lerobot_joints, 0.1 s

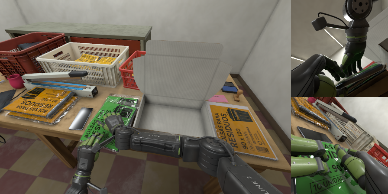R joints 61 -8 -93 78 6 -51 70, 463 258 800, 31 25 -92, 69 60 40, 0, tips 64 96 80, 23 81 105, 5 84 111, -13 78 105, -31 68 91. L joints -29 27 -9 104 36 49 -19, 390 280 818, 99 0 -17, -17 1 -99, 20, tips 15 -27 125, 24 -62 125, 6 -62 126, -10 -40 66, -21 -39 59. Torso joints 367. Base. Head 10 40. Camera 104 17 1346, 75 13 -64, 17 -99 0
{"right_j1.pos": 60.8, "right_j2.pos": -7.7, "right_j3.pos": -93.2, "right_j4.pos": 78.2, "right_j5.pos": 6.1, "right_j6.pos": -51.3, "right_j7.pos": 69.8, "right_grip.pos": 0, "right_thumb_x.pos": 64.1, "right_thumb_y.pos": 96.1, "right_thumb_z.pos": 80.1, "right_index_x.pos": 23.1, "right_index_y.pos": 80.7, "right_index_z.pos": 104.9, "right_middle_x.pos": 4.7, "right_middle_y.pos": 84.3, "right_middle_z.pos": 111.0, "right_ring_x.pos": -12.6, "right_ring_y.pos": 78.1, "right_ring_z.pos": 105.4, "right_little_x.pos": -31.3, "right_little_y.pos": 68.3, "right_little_z.pos": 90.7, "left_j1.pos": -29.1, "left_j2.pos": 26.9, "left_j3.pos": -9.2, "left_j4.pos": 103.8, "left_j5.pos": 36.4, "left_j6.pos": 49.4, "left_j7.pos": -19.0, "left_grip.pos": 21, "left_thumb_x.pos": 15.5, "left_thumb_y.pos": -27.3, "left_thumb_z.pos": 124.6, "left_index_x.pos": 23.8, "left_index_y.pos": -61.8, "left_index_z.pos": 125.4, "left_middle_x.pos": 6.4, "left_middle_y.pos": -62.1, "left_middle_z.pos": 125.5, "left_ring_x.pos": -9.9, "left_ring_y.pos": -40.5, "left_ring_z.pos": 66.3, "left_little_x.pos": -21.5, "left_little_y.pos": -39.0, "left_little_z.pos": 59.2, "t1.pos": 367.1, "forward.pos": 0.0, "left.pos": 0.0, "turn_left.pos": 0.0, "pan.pos": 9.9, "tilt.pos": 40.0}

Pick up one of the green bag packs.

{"right_j1.pos": 61.1, "right_j2.pos": -7.5, "right_j3.pos": -93.0, "right_j4.pos": 78.9, "right_j5.pos": 6.6, "right_j6.pos": -51.9, "right_j7.pos": 69.6, "right_grip.pos": 0, "right_thumb_x.pos": 63.5, "right_thumb_y.pos": 96.3, "right_thumb_z.pos": 79.5, "right_index_x.pos": 23.1, "right_index_y.pos": 80.2, "right_index_z.pos": 104.9, "right_middle_x.pos": 4.7, "right_middle_y.pos": 83.9, "right_middle_z.pos": 111.5, "right_ring_x.pos": -12.8, "right_ring_y.pos": 77.2, "right_ring_z.pos": 106.1, "right_little_x.pos": -31.6, "right_little_y.pos": 68.7, "right_little_z.pos": 91.3, "left_j1.pos": -29.3, "left_j2.pos": 26.9, "left_j3.pos": -9.0, "left_j4.pos": 104.5, "left_j5.pos": 36.6, "left_j6.pos": 48.8, "left_j7.pos": -19.2, "left_grip.pos": 11, "left_thumb_x.pos": 15.5, "left_thumb_y.pos": -32.3, "left_thumb_z.pos": 124.6, "left_index_x.pos": 23.8, "left_index_y.pos": -56.8, "left_index_z.pos": 125.4, "left_middle_x.pos": 6.4, "left_middle_y.pos": -57.1, "left_middle_z.pos": 125.5, "left_ring_x.pos": -9.9, "left_ring_y.pos": -40.5, "left_ring_z.pos": 66.4, "left_little_x.pos": -21.3, "left_little_y.pos": -39.0, "left_little_z.pos": 59.1, "t1.pos": 367.1, "forward.pos": 0.0, "left.pos": 0.0, "turn_left.pos": 0.0, "pan.pos": 9.9, "tilt.pos": 40.0}
